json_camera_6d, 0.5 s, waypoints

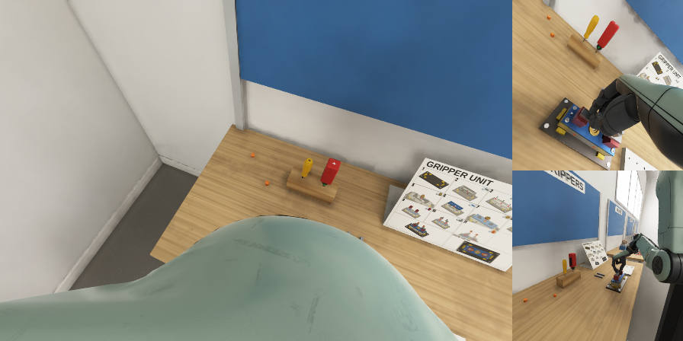R 233 337 749, 2 54 84, 38 -79 49, 4, tips 20 44 148, 31 67 150, 8 66 150, -14 51 67. Base. Camera 942, 0 -51 -86
{"arm": {"position": [0.233, 0.337, 0.749], "rotation": [-0.926, -0.305, 0.221, 0.376, -0.786, 0.491], "gripper": 0.004, "thumb": [0.020, 0.044, 0.148], "index": [0.031, 0.067, 0.150], "middle": [0.008, 0.066, 0.150], "ring": [-0.014, 0.051, 0.067]}, "base": [0.000, 0.000, 0.000]}

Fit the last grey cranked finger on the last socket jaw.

{"arm": {"position": [0.233, 0.337, 0.749], "rotation": [-0.926, -0.305, 0.221, 0.376, -0.786, 0.491], "gripper": 0.011, "thumb": [0.020, 0.039, 0.149], "index": [0.031, 0.072, 0.150], "middle": [0.008, 0.071, 0.150], "ring": [-0.014, 0.051, 0.067]}, "base": [0.000, 0.000, 0.000]}
